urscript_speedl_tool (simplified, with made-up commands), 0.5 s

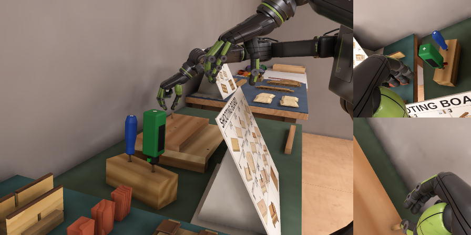R -11 285 1210, -2 100 0, -98 -2 -18, 15, tips 15 32 124, 24 62 126, 6 62 125, -10 40 66, -21 39 60. L 126 87 679, 0 100 1, 100 0 1, 72, tips 15 -3 125, 21 -91 126, 4 -90 125, -12 -91 122, -28 -93 108. Base. Camera 408, 2 26 97, 100 -7 0

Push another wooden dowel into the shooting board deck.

right: speedl(in_tool([0.000, -0.001, 0.031, 0.03, 0.00, 0.00]), a=5)
right: rq_move(216)
right: set_thumb([0.000, 0.000, 0.000])
right: set_index([0.000, 0.000, 0.000])
right: set_middle([0.000, 0.000, 0.000])
right: set_ring([0.000, 0.000, 0.000])
right: set_little([0.000, 0.000, 0.000])
left: speedl(in_tool([0.000, 0.001, 0.000, 0.00, 0.00, 0.00]), a=5)
left: rq_move(63)
left: set_thumb([0.000, 0.000, 0.000])
left: set_index([0.000, 0.000, 0.000])
left: set_middle([0.000, 0.000, 0.000])
left: set_ring([0.000, 0.000, 0.000])
left: set_little([0.000, 0.000, 0.000])
set_base([0.000, 0.000, 0.000])
